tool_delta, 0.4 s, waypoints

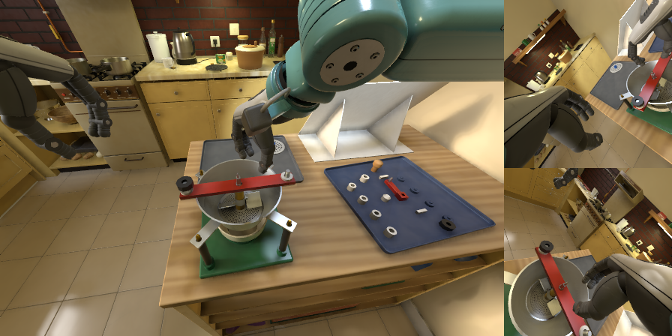R 4 209 255, 2 100 1, -55 0 83, 36, tips 15 21 124, 24 73 125, 6 72 125. L -235 136 210, 1 100 0, -17 0 -99, 35, tips 15 -22 124, 24 -72 125, 6 -72 125. Base. Camera 1299, 0 67 74, 100 0 0

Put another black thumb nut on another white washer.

R364431524500500465501t500500500i500499500m500500500 L500500500500500500500t500500500i500500500m500500500 B500500500
